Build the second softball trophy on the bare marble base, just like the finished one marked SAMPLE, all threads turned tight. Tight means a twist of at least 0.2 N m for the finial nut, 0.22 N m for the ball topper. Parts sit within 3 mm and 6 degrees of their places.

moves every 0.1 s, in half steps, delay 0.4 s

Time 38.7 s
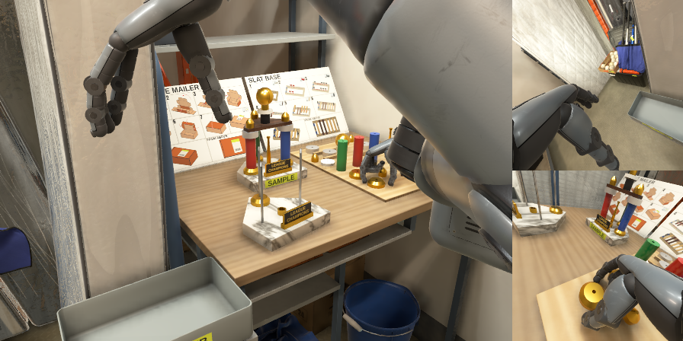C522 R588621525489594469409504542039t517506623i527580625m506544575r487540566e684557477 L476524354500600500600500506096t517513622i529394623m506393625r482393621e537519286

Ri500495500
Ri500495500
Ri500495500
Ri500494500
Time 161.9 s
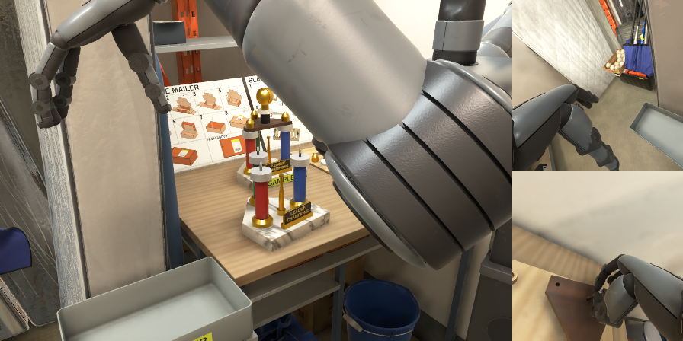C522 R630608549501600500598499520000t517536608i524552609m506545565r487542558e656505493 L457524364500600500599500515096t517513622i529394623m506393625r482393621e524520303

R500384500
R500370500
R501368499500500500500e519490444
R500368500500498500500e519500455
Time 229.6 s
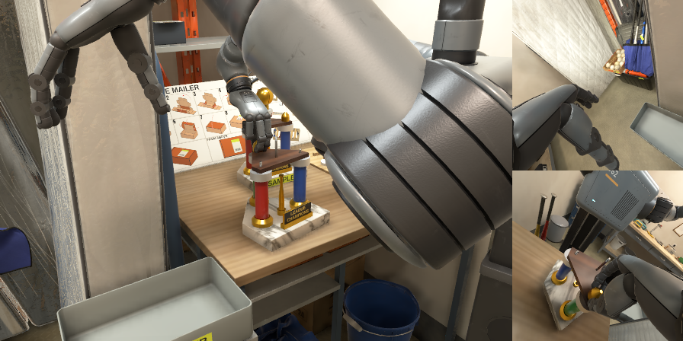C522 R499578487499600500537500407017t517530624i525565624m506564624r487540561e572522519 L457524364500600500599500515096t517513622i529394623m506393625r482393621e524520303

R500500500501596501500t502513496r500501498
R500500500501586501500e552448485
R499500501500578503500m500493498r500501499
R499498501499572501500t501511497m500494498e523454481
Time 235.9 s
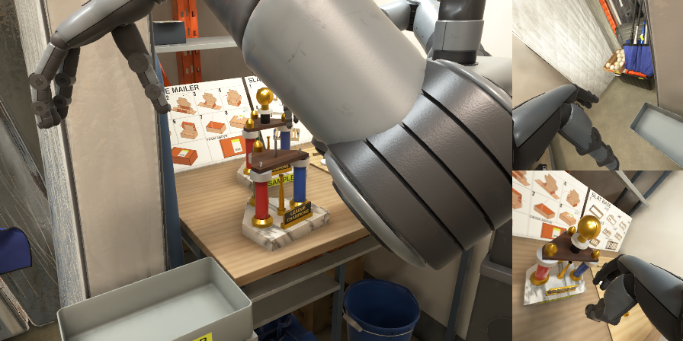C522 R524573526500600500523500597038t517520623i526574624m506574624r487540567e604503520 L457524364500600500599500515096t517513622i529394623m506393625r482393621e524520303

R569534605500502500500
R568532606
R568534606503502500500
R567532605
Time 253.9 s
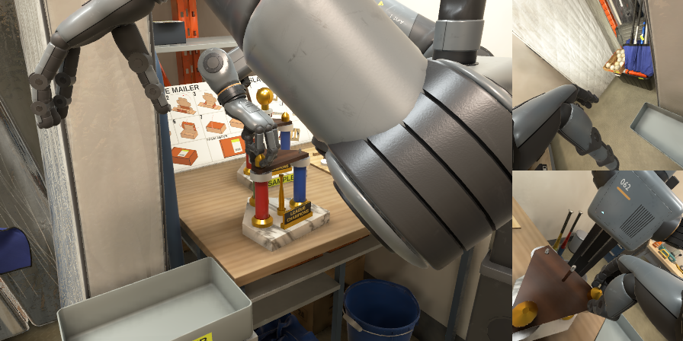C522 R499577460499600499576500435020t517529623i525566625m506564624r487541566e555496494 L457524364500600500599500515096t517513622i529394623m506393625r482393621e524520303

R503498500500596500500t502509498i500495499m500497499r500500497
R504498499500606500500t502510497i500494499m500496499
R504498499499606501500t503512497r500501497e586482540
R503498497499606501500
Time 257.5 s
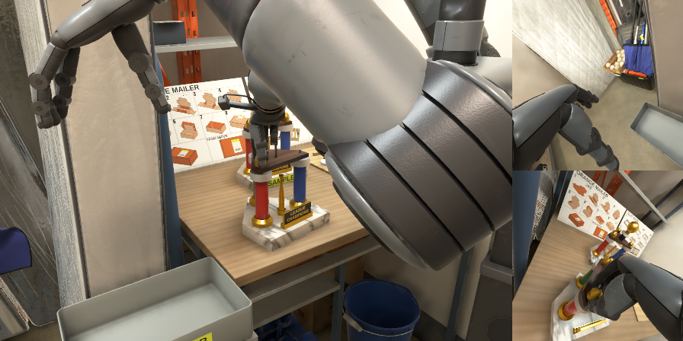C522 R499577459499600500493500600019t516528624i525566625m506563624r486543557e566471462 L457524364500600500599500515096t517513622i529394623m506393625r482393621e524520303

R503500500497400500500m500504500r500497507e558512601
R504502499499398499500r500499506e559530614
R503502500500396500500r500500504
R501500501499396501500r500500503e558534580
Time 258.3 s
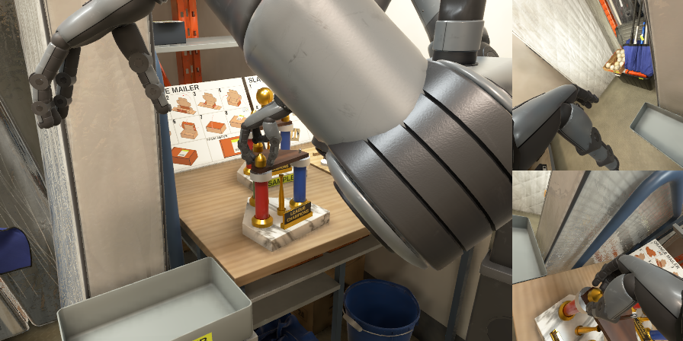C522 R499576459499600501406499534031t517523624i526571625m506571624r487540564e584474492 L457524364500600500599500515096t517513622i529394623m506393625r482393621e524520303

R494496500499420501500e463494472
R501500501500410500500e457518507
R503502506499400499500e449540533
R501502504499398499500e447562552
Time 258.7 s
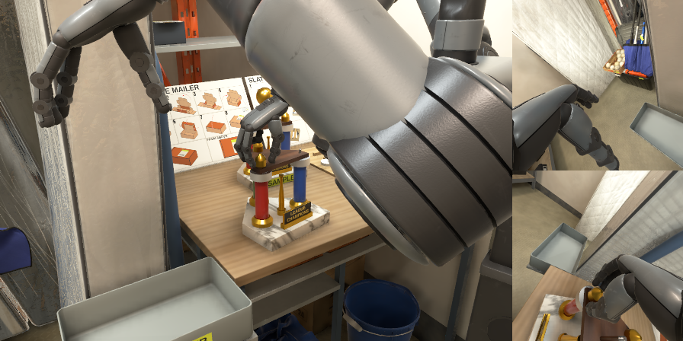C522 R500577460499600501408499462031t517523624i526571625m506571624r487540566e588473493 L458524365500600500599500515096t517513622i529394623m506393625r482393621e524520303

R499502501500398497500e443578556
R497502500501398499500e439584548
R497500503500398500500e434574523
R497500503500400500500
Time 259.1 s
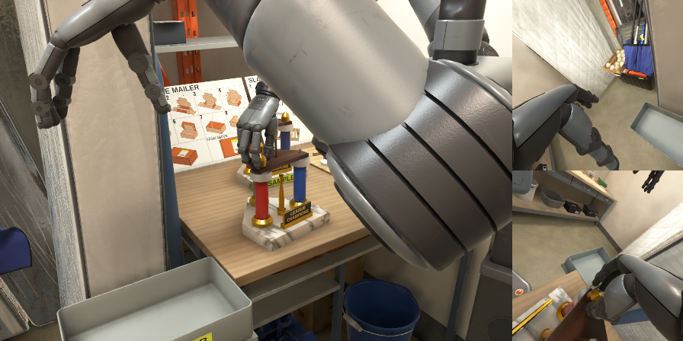C522 R500576459497600500444499417032t517523624i526571625m506571624r487540566e579476492 L457524364500600500599500515096t517513622i529394623m506393625r482393621e524520303

R497500500501406499500
R497500497501424499500
R497500494500448500500
R499500499500476500500
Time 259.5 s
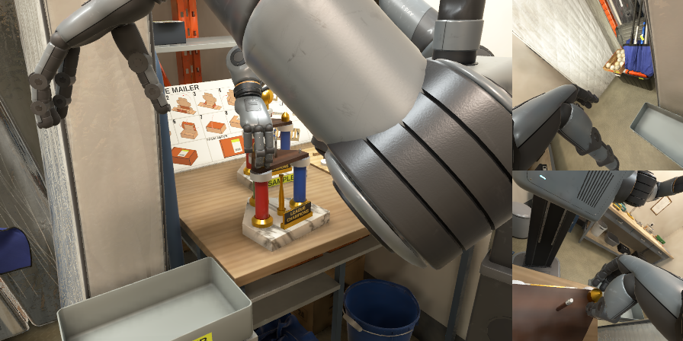C522 R500577460498600499527500404032t517523624i526571625m506571624r487540566e567492501 L457524364500600500599500515096t517513622i529394623m506393625r482393621e524520303

R500500500500494500500
hold
hold
Rt500505500i500495500m500496500
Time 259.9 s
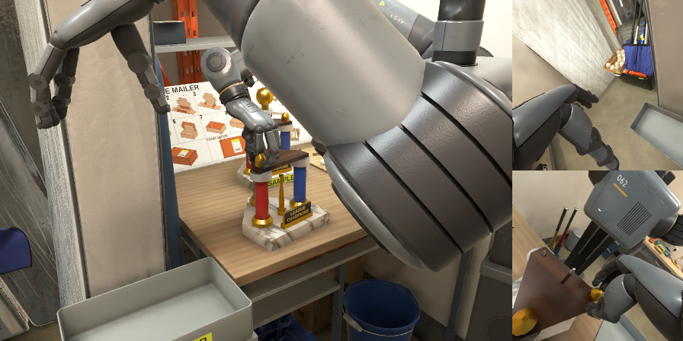C522 R500577460499600499575500433032t517523624i526571625m506571624r487540566e556497495 L457524364500600500599500515096t517513622i529394623m506393625r482393621e524520303

hold
Rt500505500i500495500m500496500
Rt500504500i499495500m500496500
Rt500499500i500495500m500496500
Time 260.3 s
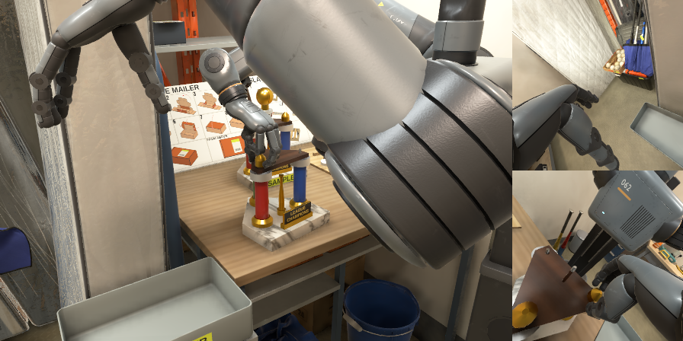C522 R500577460499600499576500436032t517523624i526571625m506571624r487540566e556497495 L457524364500600500599500515096t517513622i529394623m506393625r482393621e524520303

Ri500499500m500496501
Rm500496500
Rm500495500
Rm500494500
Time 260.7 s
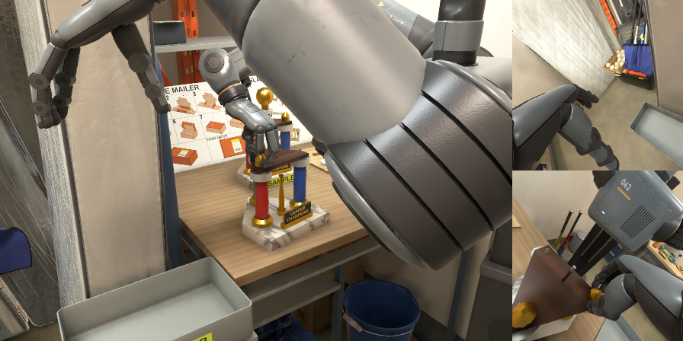C522 R500577460499600499576500435022t517527624i525565625m506566624r487540566e556497495 L457524364500600500599500515096t517513622i529394623m506393625r482393621e524520303

Rt500503499i500497499m500499499
Rt500507499i500495499m500498498r500500499
Rt501511497i499494498m500496497r500500497
R500500503500508500500t501509498
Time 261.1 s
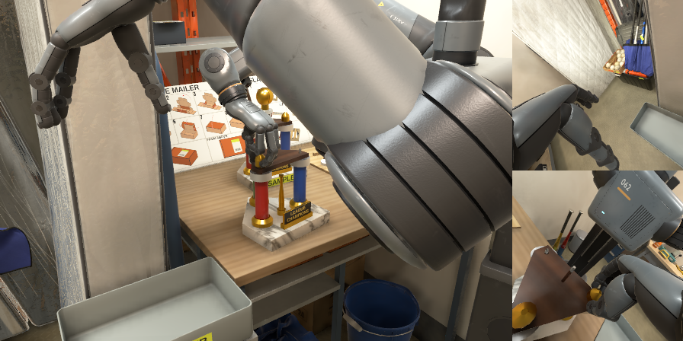C522 R500577460499600499576500435021t517526624i525565625m506562625r487540566e556497495 L457524364500600500599500515096t517513622i529394623m506393625r482393621e524520303

R500498503500530500500r500500497
R501498501500556500500t501508498r500500497e532484522
R501498501500584500500t501509498i499493499m500495498
R501498501500600500500t502511498m500494498r500500497
R501498501499606501500t502512497i499493498r500500497
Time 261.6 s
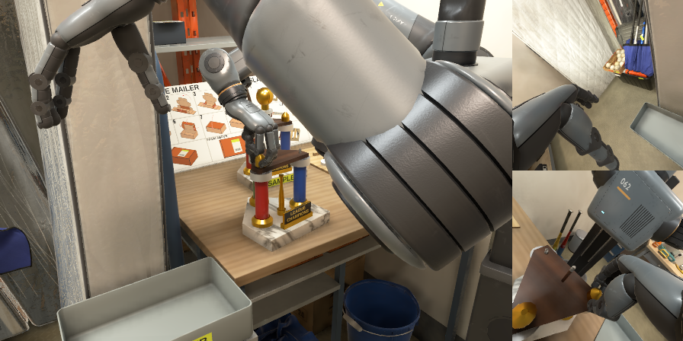C522 R500577460499600499575500434018t517528623i525564625m506561624r487540564e556497495 L457524364500600500599500515096t517513622i529394623m506393625r482393621e524520303

R501500501499608501500
R503500500500608500500r500501498
R503498500500606500500r500501498
R501498499499606501500
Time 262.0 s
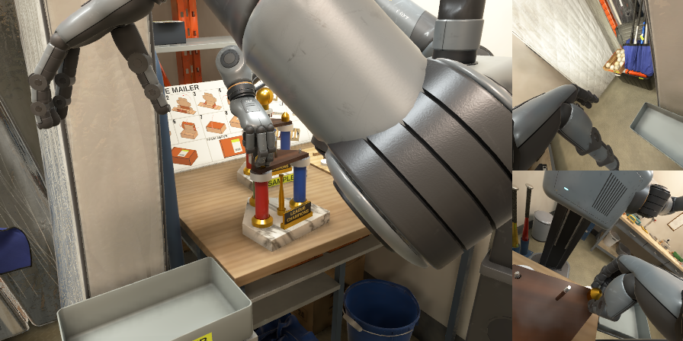C522 R500577460499600500537500407017t516528623i525564625m506561624r487540561e566493502 L457524364500600500599500515096t517513622i529394623m506393625r482393621e524520303

R501498499499608501500
R502498496500606500500r500501499
R500498494500606500500
R500498494500606500500
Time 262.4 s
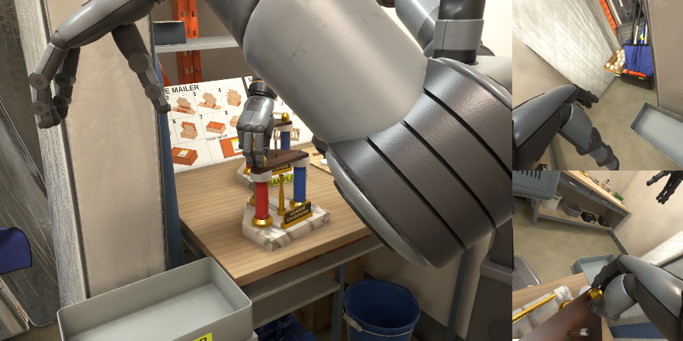C522 R500577460499600501452500413017t516529623i525564625m506561625r487541558e582486505 L457524364500600500599500515096t517513622i529394623m506393625r482393621e524520303

R502498496501598501500
R501498499503572500500
R501498499503548500500
R501498499501538501500
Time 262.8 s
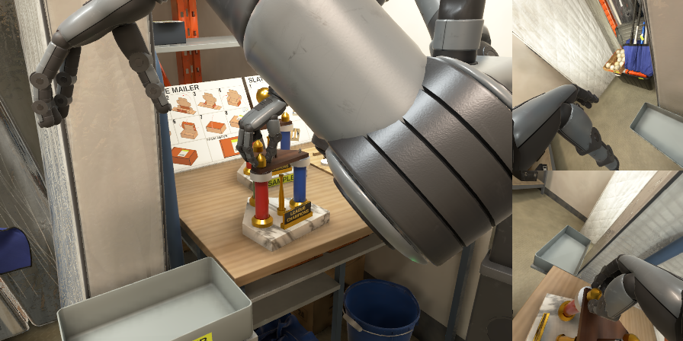C522 R499577460499600500404499473017t516528623i525563624m506560624r487542556e587472491 L457524365500600500599500515096t517513622i529394623m506393625r482393621e524520303

R499498499501536501500t504512497r500501500e494496426
R499498496500538500500e495500453
R497498497500544500500e493502466
R499498499500554500500e484504477
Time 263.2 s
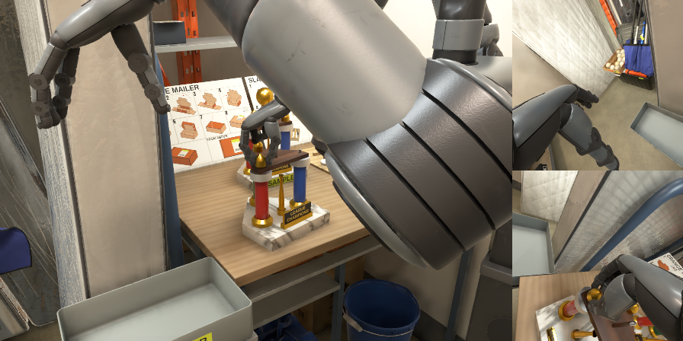C522 R499577459499600500404499527017t515528623i525563624m506561625r486542556e583462464 L457524364500600500599500515096t517513622i529394623m506393625r482393621e524520303

R499498496503560500500e474508502
R497500497501568499500e460516537
R497500497500584500500e442532564
R499500496500592500500e429542565
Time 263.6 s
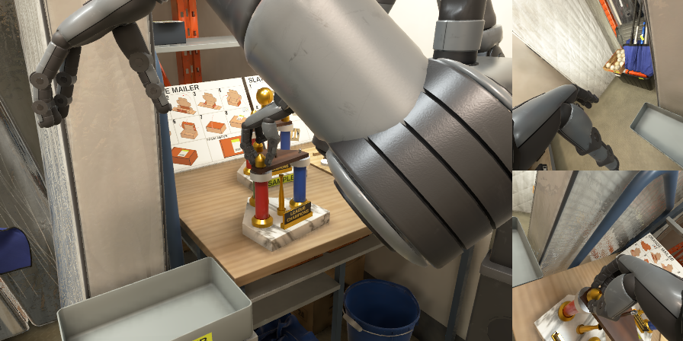C522 R499577459499600499416499554017t516528623i525563624m506560624r486543556e582462453 L457524364500600500599500515096t517513622i529394623m506393625r482393621e524520303

R499498496499582499500
R499498496500558497500
R499498496501530499500
hold
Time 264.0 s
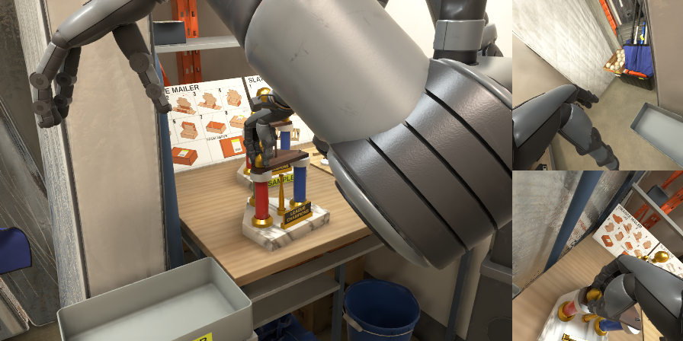C522 R499577459499600500446500584017t516528623i525563624m506560624r486543556e573466459 L458524364500600500599500515096t517513622i529394623m506393625r482393621e524520303

hold
hold
R497498497500498500500t502508498i500495499m500497499
R497498500500496500500t500502500i500499500m500499500
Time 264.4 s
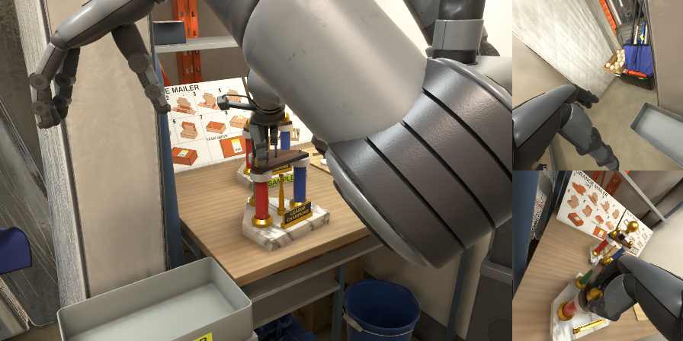C522 R499577459500600500496500600017t517528623i525563624m506560625r486543556e565471462 L457524364500600500599500515096t517513622i529394623m506393625r482393621e524520303

R497498500499488501500t500499500i500501500m500501500
R499498499499478501500t500499500i500501500m500501500
R499500499500464500500t500498500i500502500m500502500
R499500499500448500500t500498500i500502500m500502500
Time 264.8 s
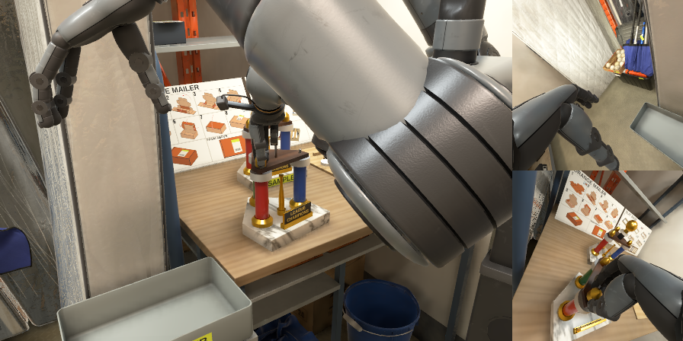C522 R500577459500600500497500600017t517529623i525564625m506561625r486543556e564471462 L457524364500600500599500515096t517513622i529394623m506393625r482393621e524520303

R500500500500426500500t500494500i500505500m500508499r500499502e538496565
R500500500500408500500t500496500m500508499r500499505
R503502500499398499500t500498500r500499505e557514603
R504500499499396499500m500502500r500499505e560530616
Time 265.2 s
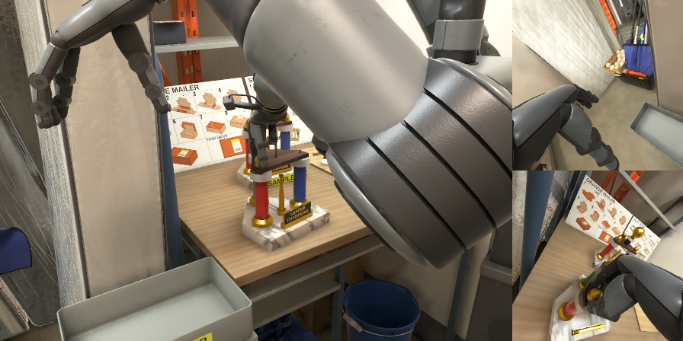C522 R499577459499600500481500598021t517527623i525566625m506563625r486543556e567470464 L457524364500600500599500515096t517513622i529394623m506393625r482393621e524520303

R504500502499398501500m500499500r500499505
R503502503499398501500r500499504e559536582
R503502503500398500500r500499503
R500500500500400500500
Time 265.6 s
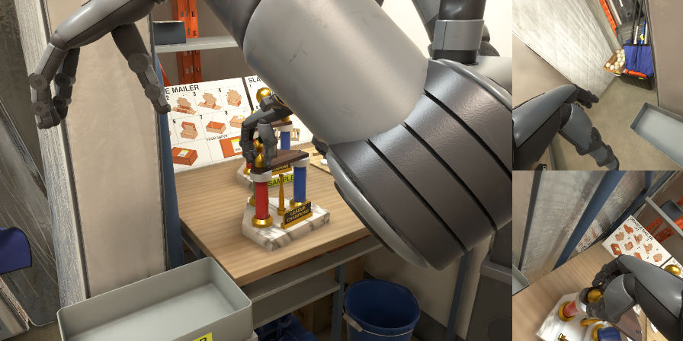C522 R499576459500600501425499567032t516522623i526570625m506571624r487542560e577470480 L457524364500600500599500515096t517513622i529394623m506393625r482393621e524520303

R499500501497412500500
R497498503499422501500r500500501e471462437
R494496500499426501500e465488465
R499498499499418499500e461518508
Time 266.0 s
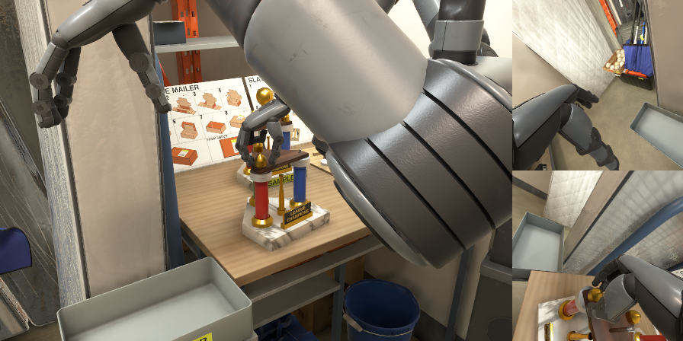C522 R500577460499600501400499496031t517523623i526571625m506571624r487541566e589477497 L457524364500600500599500515096t517513622i529394623m506393625r482393621e524520303

R503502503499408499500e457542539
R501502504499400499500e451562556
R501502501499398499500e445578559
R500500500499398499500e441586551
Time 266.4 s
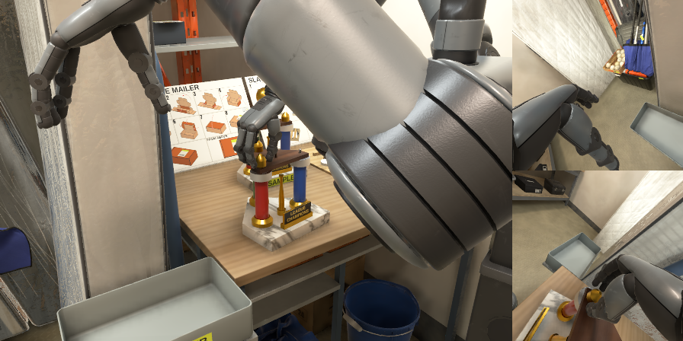C522 R499576459498600501417498444031t517523623i526571625m506570624r487540566e585472489 L457524364500600500599500515096t517513622i529394623m506393625r482393621e524520303

R497500500500400500500e433574524
R496500501500398500500
R496500498500400500500
R497498497500418497500
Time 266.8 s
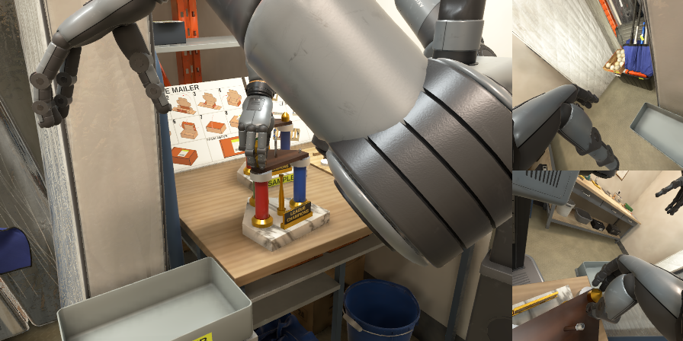C522 R500577460498600500483500401031t517523623i526571625m506570624r487540567e575484499 L457524365500600500599500515096t517513622i529394623m506393625r482393621e524520303

R499498496500440497500
R499500496500468500500
hold
hold
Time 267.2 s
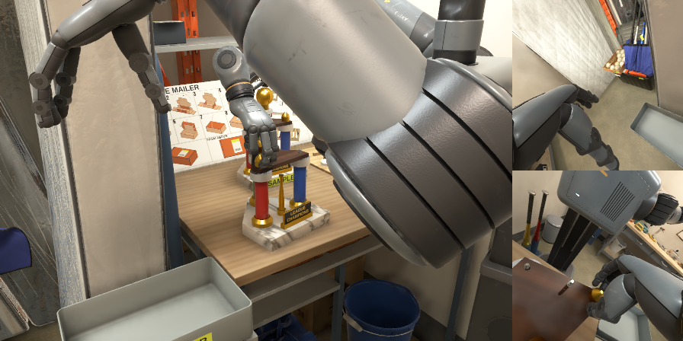C522 R500577461498600499555500417031t517523623i526571625m506570624r487540567e561495499 L457524364500600500599500515096t517513622i529394623m506393625r482393621e524520303

R500498500
Rt500503500i500496500m500498500
Rt500505500i499494500m500495500
Ri499494500
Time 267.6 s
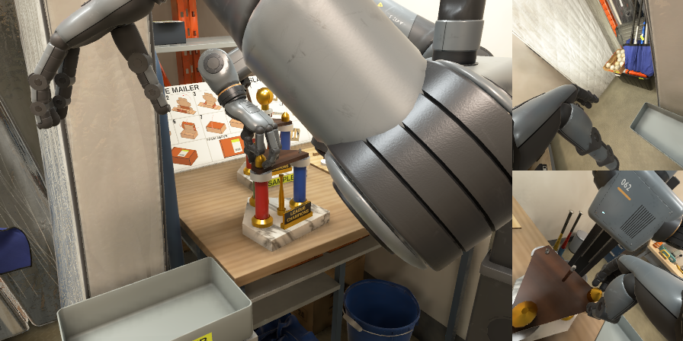C522 R500577460499600499576500436031t517523623i526571625m506570624r487540567e555498495 L457524364500600500599500515096t517513622i529394623m506393625r482393621e524520303

Rt500504500i499494500m500495500
Rt500504500i500498499m500495500
Rt500499500i500499499m500495500
Rm500495500
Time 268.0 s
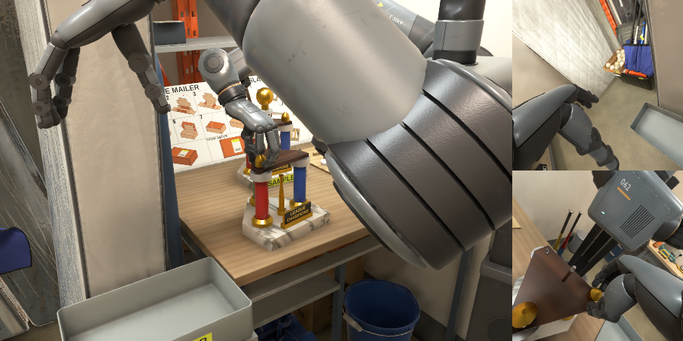C522 R500577460499600499576500435027t517525623i525567625m506568624r487540567e555497495 L457524364500600500599500515096t517513622i529394623m506393625r482393621e524520303

Rt501504499i500496499m500499499
Rt501509498i499494499m500498498r500500498
Rt501511498i499494499m500497498r500500497
R500500500500504500500
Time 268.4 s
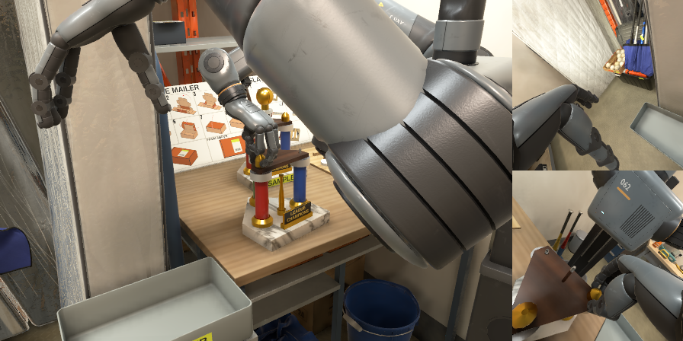C522 R500577460499600499576500435020t516527624i525565625m506563625r487540567e555497495 L457524364500600500599500515096t517513622i529394623m506393625r482393621e524520303

R500500500500522500500i499494499r500500497e512492508
R501500501500548500500i499493498r500500497
R501500501499574501500r500500497
R503500500499594501500t502509498r500500497e568476538
R503500500500604500500t502511497m500496498r500500497
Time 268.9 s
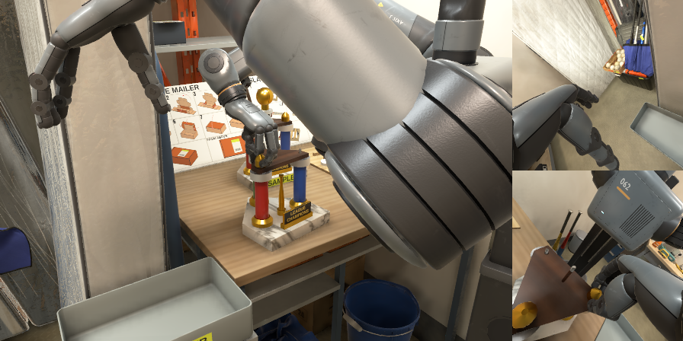C522 R500577460499600499575500434018t517529623i525564625m506562624r487540564e555497495 L457524364500600500599500515096t517513622i529394623m506393625r482393621e524520303

R503500500500606500500t502512497i499492498m500495498
R501498499499606501500r500501498
R501498499499606501500t503512497r500501498
R501498499500606500500e562450481
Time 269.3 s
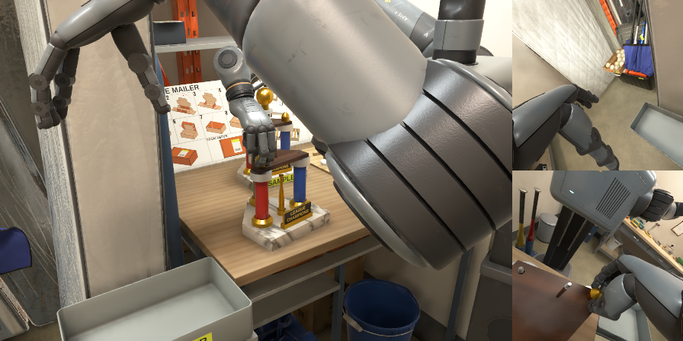C522 R500577460499600500533500406018t516529623i525564625m506562624r487540561e565494501 L457524364500600500599500515096t517513622i529394623m506393625r482393621e524520303

R501500499500606500500
R502500496501604501500r500501499
R502498496501604501500
R500498494500606500500
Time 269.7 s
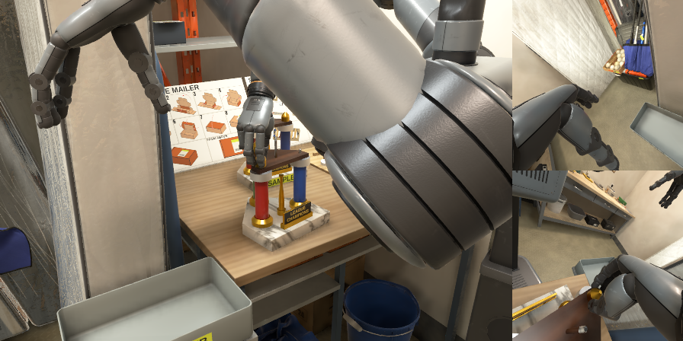C522 R500577460499600500465500406017t515529623i525563625m506561624r487541558e581487505 L457524364500600500599500515096t517513622i529394623m506393625r482393621e524520303

R500498494500602500500
R500498497503578500500
R500500497503554500500
R500500497503544500500
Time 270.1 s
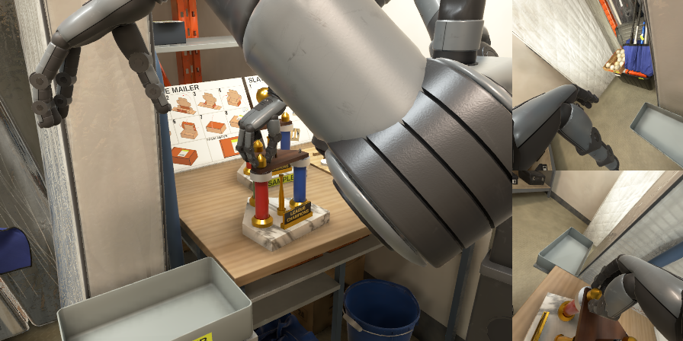C522 R500577460499600500405499468017t515529623i525563625m506561624r487542557e588473493 L457524365500600500599500515096t517513622i529394623m506393625r482393621e524520303

R497498497501540501500e491490408
R497498497500540500500e492498442
R497498497501548499500t504513497m500497499e489502461
R497498497501556499500e481506479
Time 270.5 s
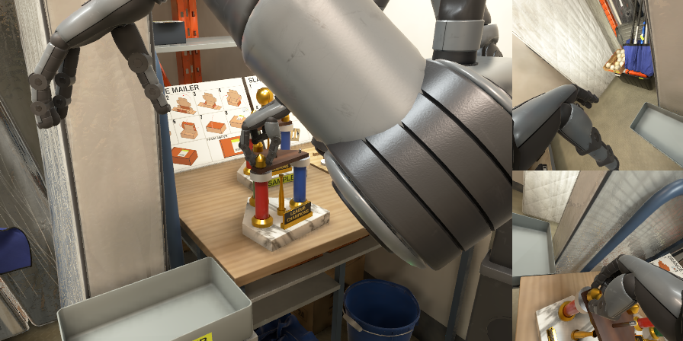C522 R499577459499600499404499527017t515529623i525563625m506561624r486542556e584463466 L457524364500600500599500515096t517513622i529394623m506393625r482393621e524520303

R497500497501560499500e473510512
R497500497501570499500e456520546
R497500497500588500500e435536571
R497500497500590500500e431542558
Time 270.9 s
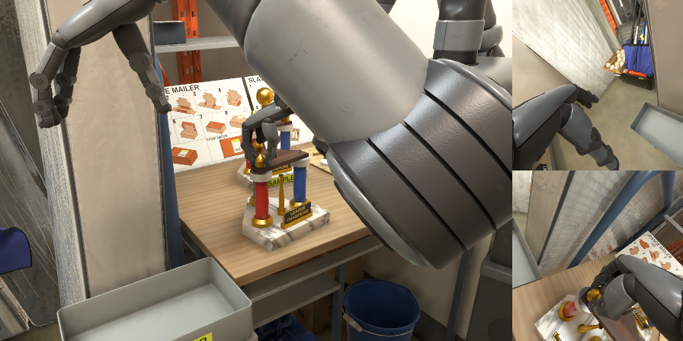C522 R499577459499600499418499557017t515528624i525563625m506561624r486542556e581462452 L457524364500600500599500515096t517513622i529394623m506393625r482393621e524520303

R497500497499574499500
R499500496500548497500
R499500496501520499500
R497500497500506500500
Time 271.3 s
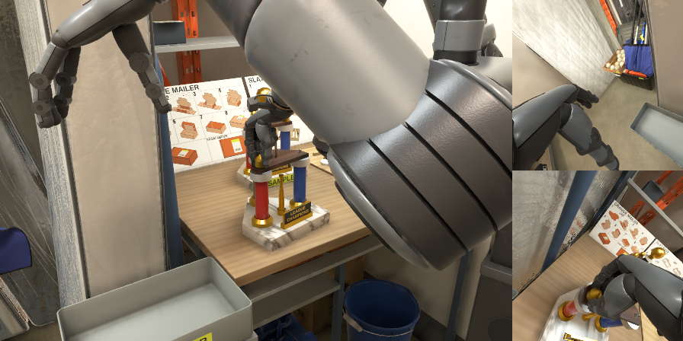C522 R499577459499600500451499587017t516529624i525563625m506561624r486542556e572467461 L458524364500600500599500515096t517513622i529394623m506393625r482393621e524520303

hold
hold
R497500500500496500500t502506499i500495499m500498500
R497498500500494500500t500499500i500499500m500499500
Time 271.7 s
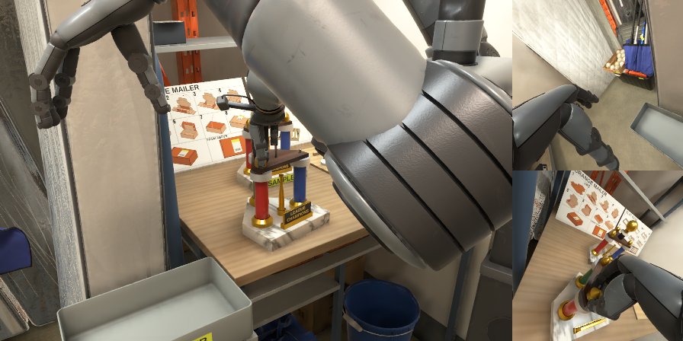C522 R500577459500600500497500600017t517529624i525564625m506562624r486542556e565471462 L457524364500600500599500515096t517513622i529394623m506393625r482393621e524520303

R497498500500488500500i500501500m500501500
R497500500500478500500t500499500i500502500m500502500
R499500499499464501500t500499500i500502500m500503500
R500500500500448500500t500498500i500503500m500503500
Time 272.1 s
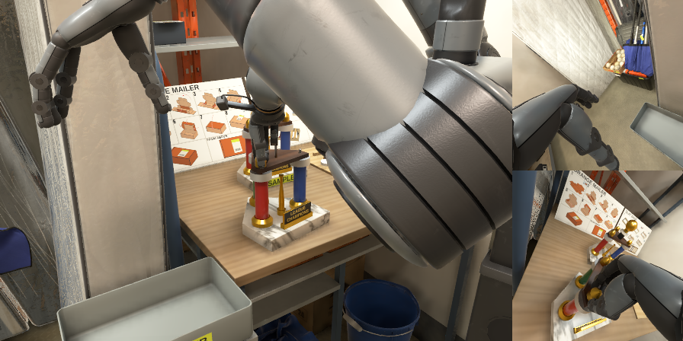C522 R499577459500600500497500600017t516529624i525564625m506562624r486542556e565471462 L457524364500600500599500515096t517513622i529394623m506393625r482393621e524520303

R500498500500426500500t500494499i501505499m500507499r500499504e539494562
R501500501500408500500t500495499m500507499r500498506
R503502500497400500500t500498500m500504500r500498507e557516608
R504502499497396500500i500501500r500499506
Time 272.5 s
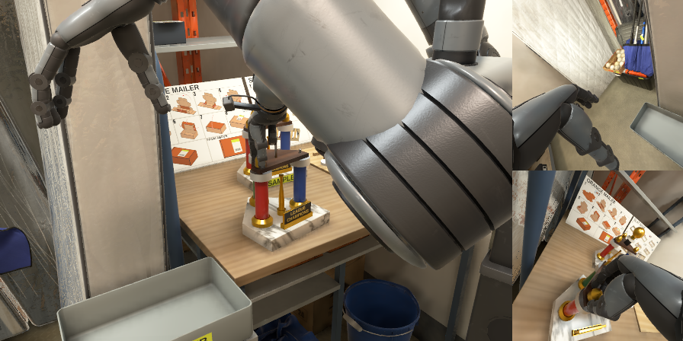C522 R499577459499600500480500598022t516527624i525566625m506564625r486542556e567470464 L457524364500600500599500515096t517513622i529394623m506393625r482393621e524520303

R503500500499396501500r500500504
R503500500500398500500m500499500
R501502501500398500500r500500501e545524551
R500502503499396501500r500500501
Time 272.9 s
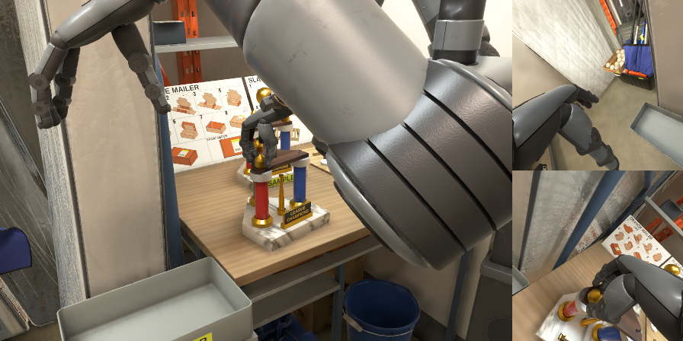C522 R499576459500600500426499567032t516522623i526571624m506571624r487540562e577470480 L457524364500600500599500515096t517513622i529394623m506393625r482393621e524520303

R500500503499396501500
R496496501499398501500e461468440
R494494500499398501500e453506484
R503502503500398497500e452540533
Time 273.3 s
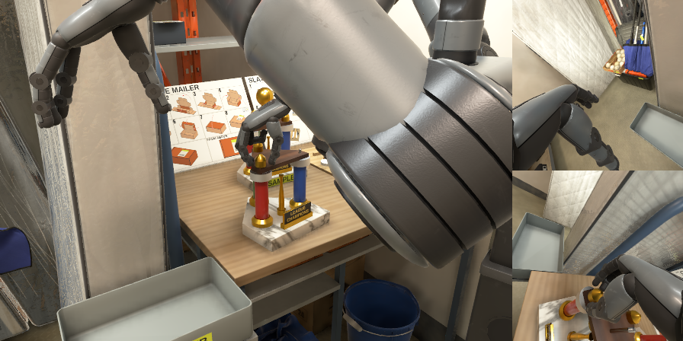C522 R500577459499600501400499497031t516523624i526571625m506571625r487540566e588476497 L457524364500600500599500515096t517513622i529394623m506393625r482393621e524520303

R501504507499398499500e450562555
R498502507499398499500t501501500e444576557
R498502504501398499500e440584550
R499500501501398499500e433574524
